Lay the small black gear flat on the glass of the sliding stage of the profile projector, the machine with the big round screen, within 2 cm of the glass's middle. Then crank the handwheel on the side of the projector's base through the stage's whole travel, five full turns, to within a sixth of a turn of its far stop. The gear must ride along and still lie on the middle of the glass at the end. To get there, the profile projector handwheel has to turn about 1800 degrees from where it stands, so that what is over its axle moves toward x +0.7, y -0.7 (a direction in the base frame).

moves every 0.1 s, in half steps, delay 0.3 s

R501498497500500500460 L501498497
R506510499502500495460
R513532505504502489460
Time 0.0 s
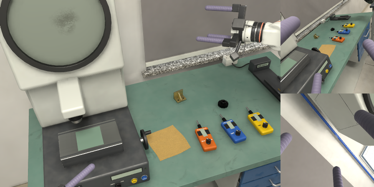C541 R547629477414511550452512413116e662699435 L463672353561512578578506438116e487644229

R521558513507504482500
R529580520508504474481
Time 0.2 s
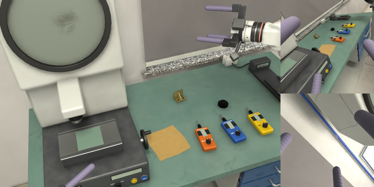C541 R547631477414512550452513413115e662699435 L463672353561512578578506438116e487644229

R533590525509504470500
R533594525510504467500
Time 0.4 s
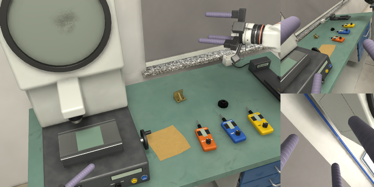C541 R549637479416516551452519415076e664702434 L463672353561512578578506438116e487644229

R533596525511506467500
R535596524511506467500
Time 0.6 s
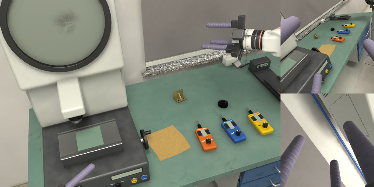C541 R553647482419524553453527416075e667706432 L463672353561512578578506438116e487644229

R535594524510504467500
R535596526510504467500
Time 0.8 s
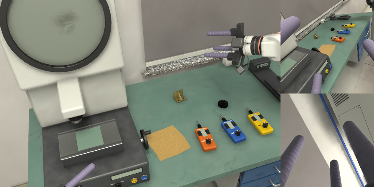C541 R556659485423531556455537419075e669710430 L463672353561512578578506438116e487644230

R535596526510506467500
R535594526510506467500
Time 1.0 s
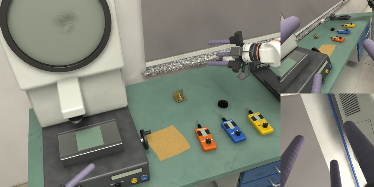C541 R560669488429538559459546421075e672714428 L463672353561512578578506438116e487644230

R537594523510506467500
R537594525511506467500e528504474
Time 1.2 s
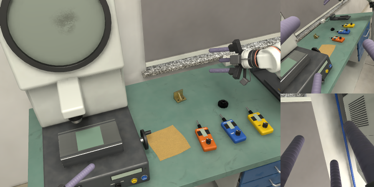C541 R564681491435544562464553424075e675716425 L463672353561512578578506438116e487644230

R537594525511506467500
R537594525510506467500
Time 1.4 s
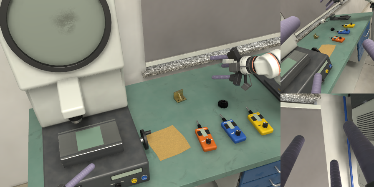C541 R568691494442549565469561427075e677718422 L463672353561512578578506438116e487644230

R537592525510506469500
R535592526510504469500
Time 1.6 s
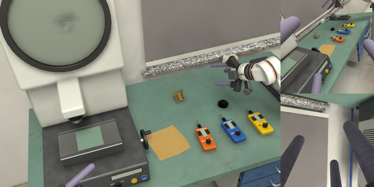C541 R572702498450553569476568430075e681718419 L463672353561512578578506438116e487644230

R537592525510504467500
R538590527511506467500
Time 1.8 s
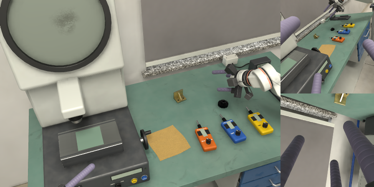C541 R576713501458556572483573433075e683719417 L463672353561512578578506438116e487644230

R535586524510506469500
R534582522509506472500
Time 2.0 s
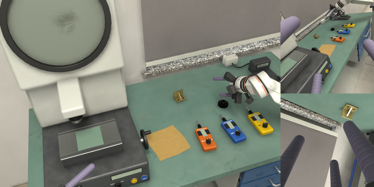C541 R580724504467558574492577436075e685718415 L463672353561512578578506438116e487644230

R530566518509504476500
R521546513505502482500
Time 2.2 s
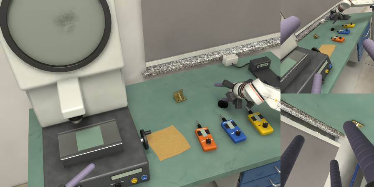C541 R584734507475558577500580440075e686717414 L463672353561512578578506438116e487644230

R513526505504502489500 L502498495
hold
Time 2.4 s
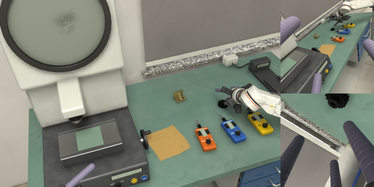C541 R587742510482558580507582443075e686716414 L463672353561512578578506438116e487644230

hold
hold
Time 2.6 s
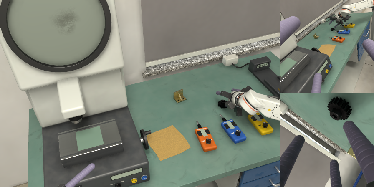C541 R589746511485557581510582444075e686715415 L463672353561512578578506438116e487644229

hold
hold
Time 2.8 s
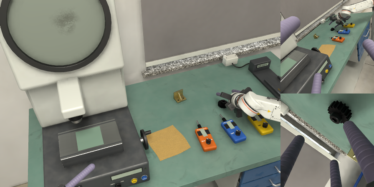C541 R589746511485557581510582444075e686715415 L463672353561512578578506438116e487644229

hold
R501494497
R500494496
hold
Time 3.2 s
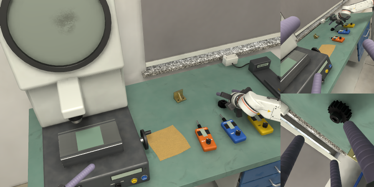C541 R589746511485557581510582444075e686715415 L463672353561512578578506438116e487644229

R501496497
hold
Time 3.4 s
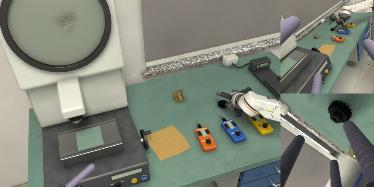C541 R589745511485557581510582444075e686715415 L463672353561512578578506438116e487644229

R500500500
R501514513
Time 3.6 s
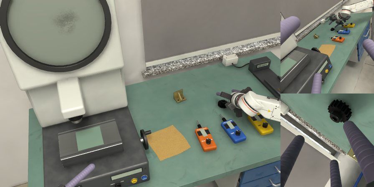C541 R589745511485557581510582444075e686715415 L463672353561512578578506438116e487644229

R501532528
R499546538500500500500
R500548539
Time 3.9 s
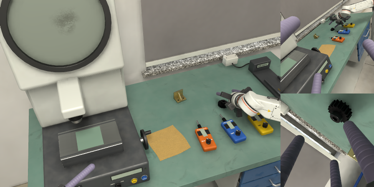C541 R589746511485557581510582444075e685715415 L463672353561512578578506438116e487644229

R500542529
R500530515500500500460
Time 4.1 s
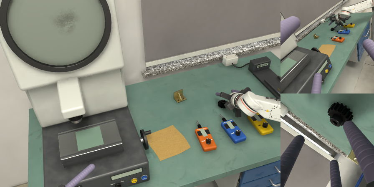C541 R589751515485557581510582444075e684715417 L463672353561512578578506438116e487644229

R501516506500500500460
R500506500500500500460
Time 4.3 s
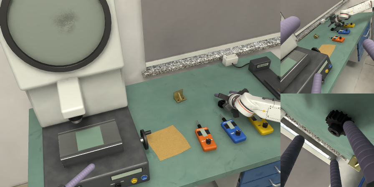C541 R589757520486557581510582444075e682715419 L463672353561512578578506438116e487644229

R501500497500500500460
R501502497500500500460
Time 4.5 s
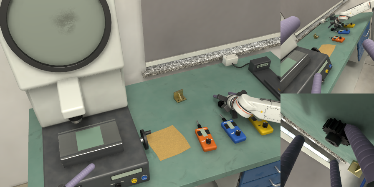C541 R589760521486557581510582443061e682715419 L463672353561512578578506438116e487644229

R501500497500500500460
hold
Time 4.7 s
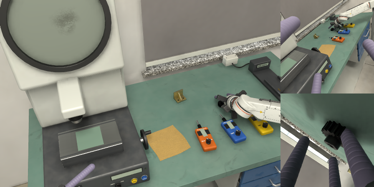C541 R588760522486557581510582444058e681715419 L463672353561512578578506438116e487644229

hold
R500498496
R498484495
R494464492
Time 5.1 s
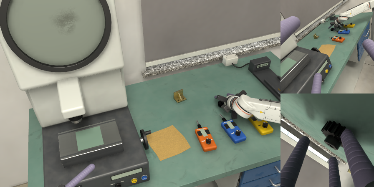C541 R588760522486557581510582444058e681715419 L463672353561512578578506438116e487644229

R491442491
R491436491
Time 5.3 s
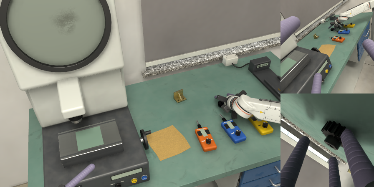C541 R588759521486557581510582443058e681715419 L463672353561512578578506438116e487644229

R492446492
R495460493
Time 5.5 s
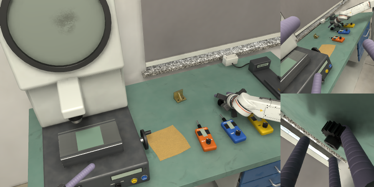C541 R587754521486557581510582444058e681714419 L463672353561512578578506438116e487644229

R498478495
hold
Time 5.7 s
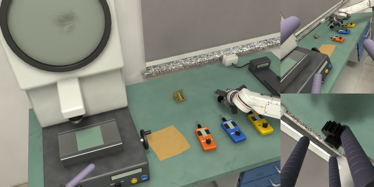C541 R586748520486558581510582443058e681714420 L463672353561512578578506438116e487644229

hold
hold
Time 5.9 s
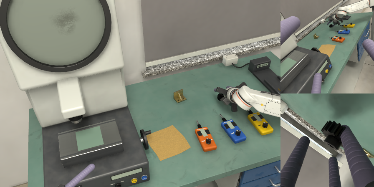C541 R586746520486558581510582443058e681713420 L463672353561512578578506438116e487644229

R485480487500494500500
R465462474500486500500
R445448459500480500500
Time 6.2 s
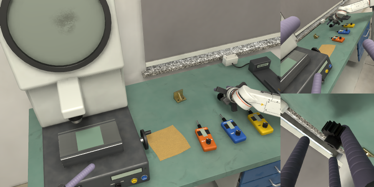C541 R586746520486557581510582444058e681713420 L463672353561512578578506438116e487644229

R429440448501476502500
R420442443501474502500
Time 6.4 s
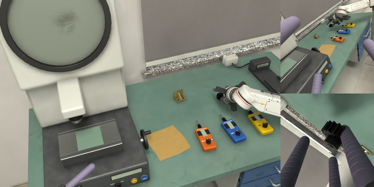C541 R582742517482558580513582444058e681713421 L464672353561512578578506438116e487644229

R414448440500472500500
R411458437500472500500
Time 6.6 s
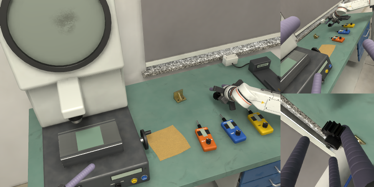C541 R574736512475557578518582445058e679713422 L463672353561512578578506438116e487644229

R411464437500472500500
R410470435500472500500
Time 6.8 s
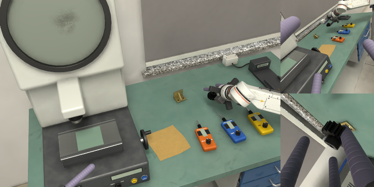C541 R565731505467558575524582447058e677711424 L463672353561512578578506438116e487644229

R409474433501474502500
R408476431501474502500
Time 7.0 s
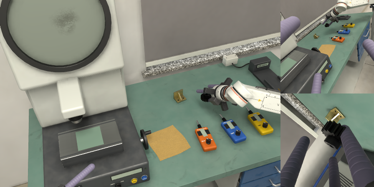C541 R554727499459558571529582450058e674709427 L463672353561512578578506438116e487644229

R409474433500472500500
R409474433500472500500
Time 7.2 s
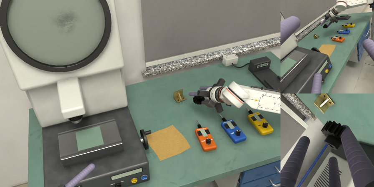C541 R544725492452558566534582453058e670707430 L463672353561512578578506438116e487644229

R409476433501472502500
R409476433501474502500
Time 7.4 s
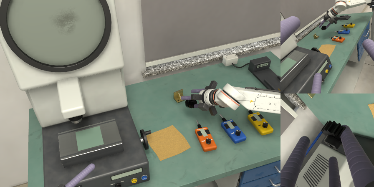C541 R534722484445558561539582457058e665704433 L463672353561512578578506438116e487644229

R411474432500474500500
R410474430500472500500
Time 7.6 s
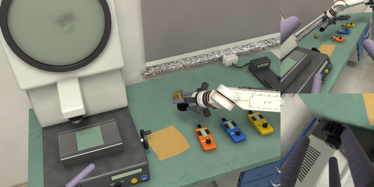C541 R523720477439557555543582462058e659700437 L463672353561512578578506438116e487644229

R410474430500472500500
R413474431501474502500e429470518
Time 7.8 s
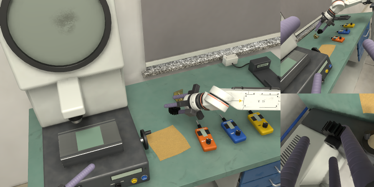C541 R513718470434558548547582466058e652696439 L463672353561512578578506438116e487644229

R413474431501474502500e426472515
R411476432500472500500e422472512
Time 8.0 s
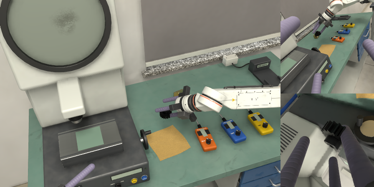C541 R503716462430558541550581471058e645692442 L463672353561512578578506438116e487644229

R411472432501472502500
R414474433501474502500
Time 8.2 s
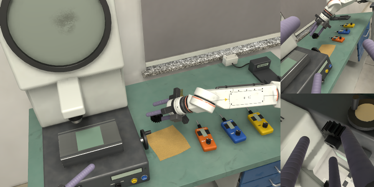C541 R493713455426558534553582476058e638689443 L463672353561512578578506438116e487644229

R412476434501474502500
R409480442501476502500
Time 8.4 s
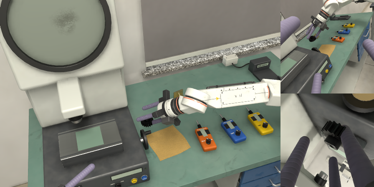C541 R483711447423558526555582482058e629686444 L463672353561512578578506438116e487644229

R405486453500480500500
R404494470500486500500
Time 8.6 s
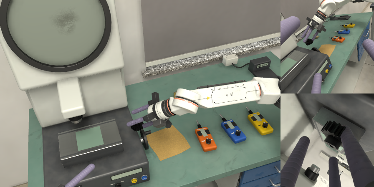C541 R472709440420558518556582488058e620682444 L463672353561512578578506438116e487644229

R407502487501492502500
R429506498
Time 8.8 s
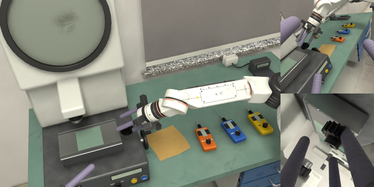C541 R462707434419558511558581492058e610679444 L463672353561512578578506438116e487644229

R453506503
R480500504
